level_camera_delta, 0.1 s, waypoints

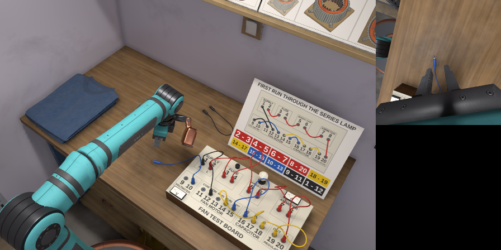R -121 1029 829, -23 97 2, 8 0 100, 27. Camera 1153, 0 75 66, 100 1 0

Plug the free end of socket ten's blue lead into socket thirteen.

R498529490500512497500
